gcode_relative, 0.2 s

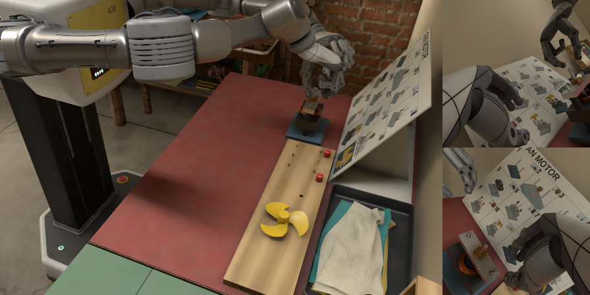R 677 114 160, 0 0 -100, 90 44 0, 25, tips 15 30 134, 26 71 136, 7 72 135, -11 43 71. L 690 325 119, 45 -58 -69, -54 43 -72, 39, tips 14 -23 134, 25 -79 136, 7 -79 135, -11 -80 132. Base. Camera 785 -778 677, -30 72 -63, 92 39 1

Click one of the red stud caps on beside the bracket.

T1 G91 G1 X14.2 Y-21.1 Z-13.2 A0.0 B-0.1 C4.7 S23.3
T1 M100 (thumb) 0.2 1.2 0.0
T1 M100 (index) 0.0 -1.3 0.0
T1 M100 (middle) 0.0 -1.0 0.0
T2 G91 G1 X-0.3 Y-0.3 Z0.3
